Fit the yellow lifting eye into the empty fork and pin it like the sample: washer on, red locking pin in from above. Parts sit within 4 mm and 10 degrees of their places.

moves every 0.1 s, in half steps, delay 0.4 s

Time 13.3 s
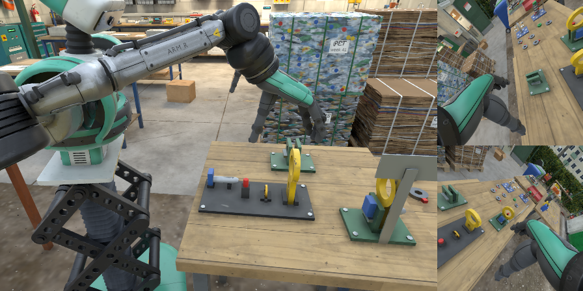C530 R532558363500600500598500519096t515488623i521606624m504606625r487607622l472604602e442528308 L525567463500600500402500481096t515512623i521394624m504394625r487393622l472396602e460547528

hold
B500501498
B499505491
B498511481
B496517471
B496522463
B495528454
B495532446
B494536439
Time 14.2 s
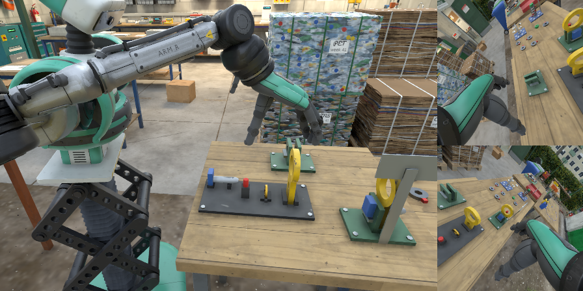C530 R529558361500600500599500516096t515488623i521606624m504606625r487607622l472604602e438528309 L526567461500600500401500485096t515512623i521394624m504394625r487393622l472396602e462547528

B494540433
B493544427
B493546422
B493548418
L501500502 B493550416
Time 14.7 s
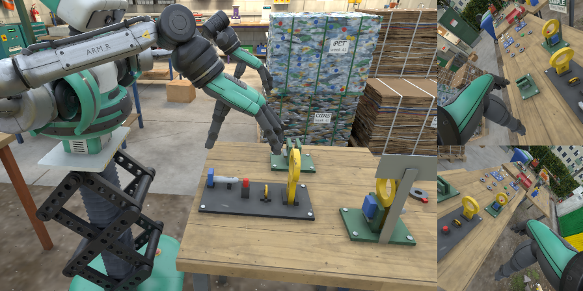C530 R509558354500600500600500497096t515488623i521606624m504606625r487607622l472604602e413528319 L524567454500600500400500503096t515512623i521394624m504394625r487393622l472396602e473547531

B493551414
B493551414
B493550415
B493549417
B493547420
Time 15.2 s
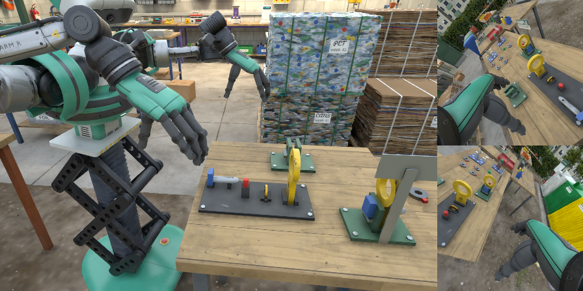C530 R477558351500600500595500469096t515488623i521606624m504606625r487607622l472604602e375528344 L520567442500600500405500532096t515512623i521394624m504394625r487393622l472396602e493547531

B493545424
B493542429
B494538435
B494534442
B495530450
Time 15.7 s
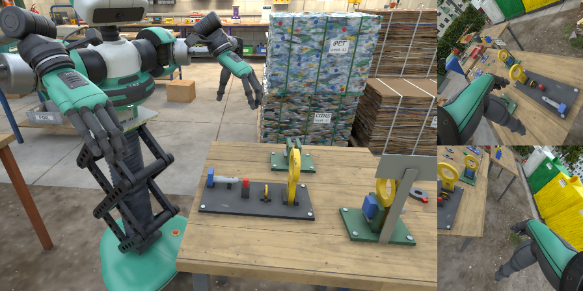C530 R444558358500600500581500442096t515488623i521606624m504606625r487607622l472604602e345528381 L512567432500600500419500558096t515512623i521394624m504394625r487393622l472396602e513547524

B495525458
B497519467
R499500498 B497514476
B498508486
hold
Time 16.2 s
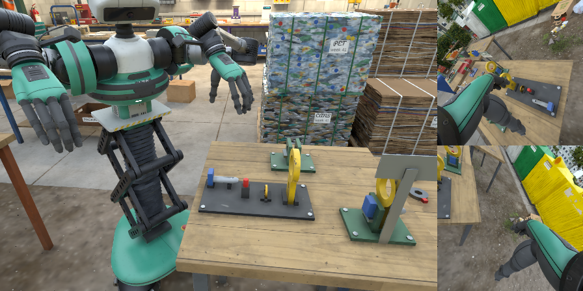C530 R425558367500600500568500427096t515488623i521606624m504606625r487607622l472604602e330528414 L506567427500600500432500573096t515512623i521394624m504394625r487393622l472396602e526547516

hold
hold
hold
hold
hold
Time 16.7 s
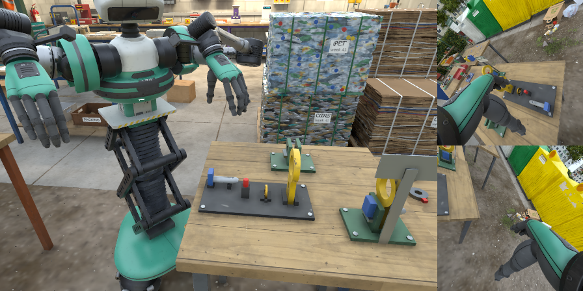C530 R417558372500600500563500422096t515488623i521606624m504606625r487607622l472604602e327528426 L503567425500600500438500578096t515512623i521394624m504394625r487393622l472396602e530547512

hold
Li501500500r500513502l500503502
Li502500500m501500500r500540494l502524507
Li502500500m502500500r502561468l506556494
Lr503549450l507560465
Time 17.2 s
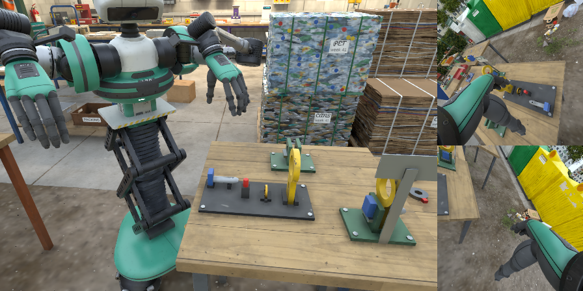C530 R417558372500600500563500422096t515488623i521606624m504606625r487607622l472604602e327528426 L503567425500600500438500578096t515512623i521394624m504394625r487393622l472396602e530547512

Lr502522455l504536454
Ll501507468
Ll500499487
Lt500499500i501503501m500501500r500500497l501499495
L511502496499494498500t500494501i500510501m500507500
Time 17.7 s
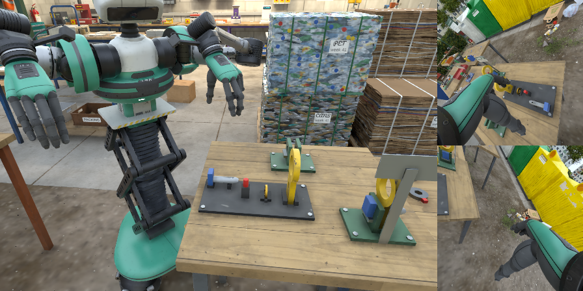C530 R417558371500600500563500422096t515488623i521606624m504606625r487607622l472604602e327528426 L503567425500600500438500578096t515512623i523394624m506394625r490459581l479460583e530547512

L526504490498488496500t500489501i500514501m500512500
L544506480496478493500t500485501i500512500m500512500l500500499
L559508474494470489500t500487500i500511500m500512500
L570510469493466488500t500488500i500511500m500512500
L573512467493464488500t500487500i500511500m500512500
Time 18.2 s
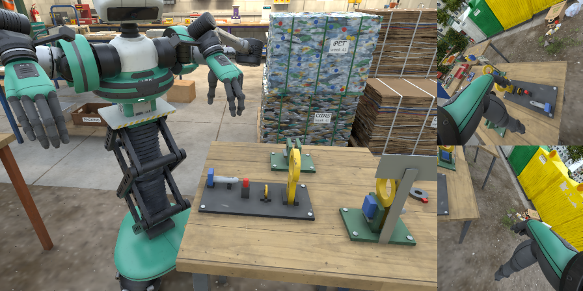C530 R417558371500600500563500422096t515488623i521606624m504606625r487607622l472604602e327528426 L504567424501600500436501577093t515508624i523402626m506398625r490460566l479461560e530547512

L573512467493462488500t500494500i500504500m500510500
L574512469493462488500t500496500i500503500m500505500
L574512469492464486500t500501500i500501500m501500500e482494471
L573512467492464486500t500494499i500505499m500502499r500500499l500500499e478492469
L573512467492462486500t500498500i500501500m500501500r501500500l501500500
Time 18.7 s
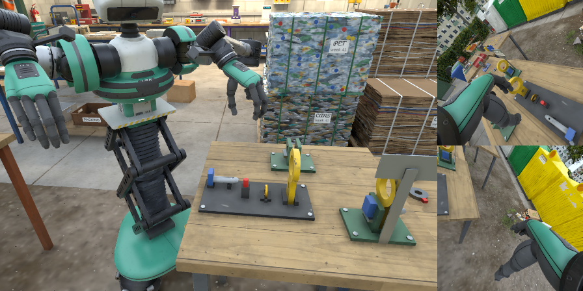C530 R417558371500600500563500422096t515488623i521606624m504606625r487607622l472604602e327528426 L521570416510599497418510556053t515487624i523421626m506418625r490460566l479461560e528547508

L573516467493462488500t500495500i500503500m500503500
L567528468493468488500t500501500i500499500m500500501
L556544474494472489500t500501500r499500500
L537552484496482493500
L518550492497490495500
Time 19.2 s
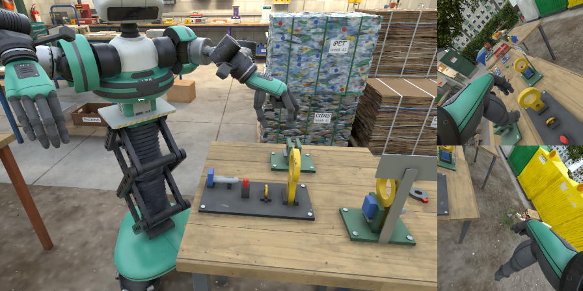C530 R417558372500600500563500422096t515488623i521606624m504606625r487607622l472604602e327528426 L541573408522598496406522525045t515483624i523424625m506422625r490460566l479461559e522546500

L505534497
hold
hold
hold
hold
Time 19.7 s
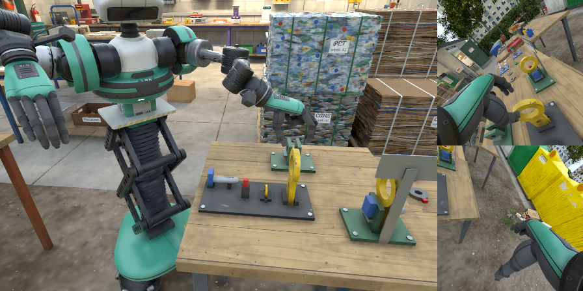C530 R417558371500600500563500422096t515488623i521606624m504606625r487607622l472604602e327528426 L551583403528596498404528507046t515483624i523423625m506422626r490460566l479461560e515550491

L502516499t500496500i500503500m500505499
L501534497498500501500t500495500i500504500m500506499
L503548496i500504500m500506500
L502548495498502501500t500496500i500504500m500505500
L502544495t500497500i500504500m500505500e497514499
L501534497t500497500i500504500m500505500
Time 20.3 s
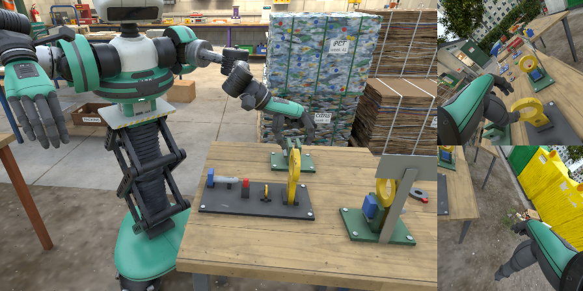C530 R417558371500600500563500422096t515488623i521606624m504606625r487607622l472604602e327528426 L552586403529596497405529507044t515483624i523424625m506424626r490460566l479461560e515552491

L502518499t500496500i500504500m500505500
L500506500t500496500i500504500m500505500
Lt500496500i500504500m500505500
Lt500496500i500504500m500505500
L500500500t500496500i500504500m500505500
